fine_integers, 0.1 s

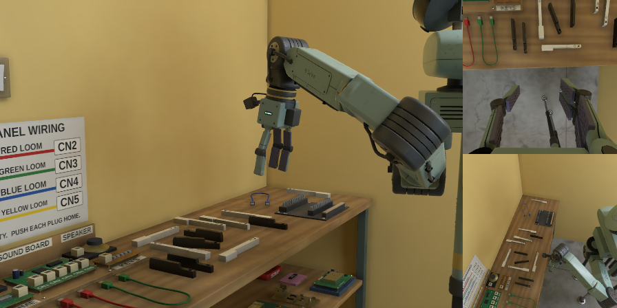R 544 91 250, 17 -7 -98, -32 -95 1, 72. Base. Camera 316 1278 440, 25 -96 -14, -97 -26 0
54393,9146,24958,30468,-5069,2759,7250,0,0,0

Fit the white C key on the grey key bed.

56544,6988,21958,28349,-9479,4733,3957,3,3,0
